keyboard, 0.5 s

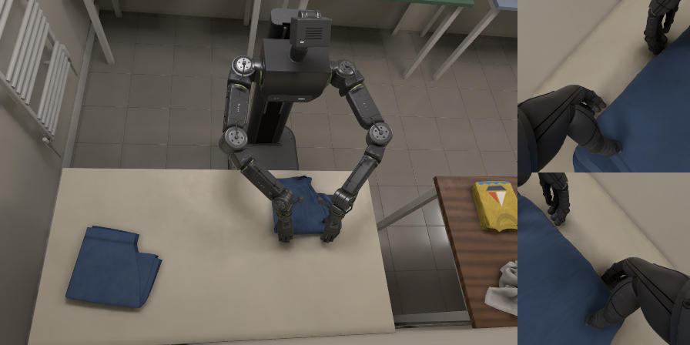R 291 1429 378, 3 99 11, 25 10 -96, 60, tips 12 3 104, 18 75 105, 3 76 105, -10 76 103, -23 77 91. L 457 1429 383, -4 99 11, 10 -10 99, 60, tips 12 -3 104, 18 -75 105, 3 -76 105, -11 -76 102, -23 -77 91. Base. Camera 1445, 11 91 41, 99 -12 0

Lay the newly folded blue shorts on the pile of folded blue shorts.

R> x8 thumb 1 7 0 index 0 -4 0 middle 0 -2 0 ring 0 -5 0 little 0 -7 1 L> x5 thumb 0 -1 0 index 0 1 0 middle 0 3 0 ring 0 2 0 little 0 2 1
